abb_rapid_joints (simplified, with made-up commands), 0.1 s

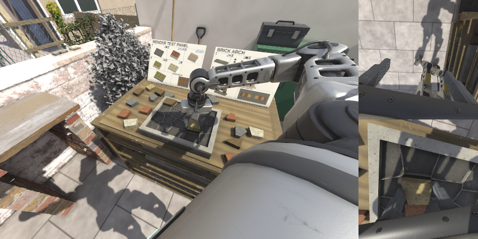R joints 89 76 -105 123 -99 77 82, 342 -308 95, 0 0 -100, 55 84 0, 56. L joints 150 79 -119 107 -70 115 -131, 330 400 359, 0 0 -100, 33 -94 0, 110. Torso joints 445. Base. Head -37 47. Camera 104 -48 498, 54 -41 -73, -60 -80 0
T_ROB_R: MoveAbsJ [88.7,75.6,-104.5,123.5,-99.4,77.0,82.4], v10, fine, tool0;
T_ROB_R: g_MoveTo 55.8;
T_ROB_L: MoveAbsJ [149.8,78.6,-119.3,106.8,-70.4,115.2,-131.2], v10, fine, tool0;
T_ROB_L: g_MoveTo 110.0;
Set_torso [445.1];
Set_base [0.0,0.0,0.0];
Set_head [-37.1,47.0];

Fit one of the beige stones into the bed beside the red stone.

T_ROB_R: MoveAbsJ [87.3,75.1,-105.1,122.9,-100.7,75.5,82.6], v80, fine, tool0;
T_ROB_R: g_MoveTo 45.8;
Set_base [-0.3,0.1,0.0];
